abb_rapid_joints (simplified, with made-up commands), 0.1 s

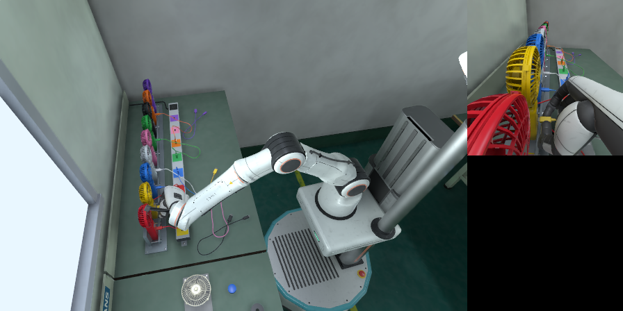R joints 1 46 85 133 -61 -4, 783 -185 61, 50 -17 -85, -30 -95 1, 0, tips 20 54 154, 26 80 156, 9 64 89, -14 61 79, -32 59 72. Torso joints 479. Base. Camera 615 476 1137, -15 -62 -77, -97 25 -1
MoveAbsJ [0.9,45.6,85.2,133.2,-61.1,-3.7], v10, fine, tool0;
g_MoveTo 0.0;
Set_thumb [20.4,53.7,153.6];
Set_index [26.0,79.6,156.3];
Set_middle [9.0,64.1,88.5];
Set_ring [-14.2,61.3,79.0];
Set_little [-31.8,59.4,71.8];
Set_torso [479.4];
Set_base [0.0,0.0,0.0];

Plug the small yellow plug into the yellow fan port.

MoveAbsJ [0.8,46.5,83.4,134.3,-62.0,-4.0], v80, fine, tool0;
Set_thumb [28.0,78.4,140.7];
Set_index [30.9,55.5,141.3];
Set_middle [9.0,64.0,87.9];
Set_ring [-14.3,61.3,78.9];
Set_little [-31.2,59.3,71.9];
Set_base [0.1,-0.2,0.0];
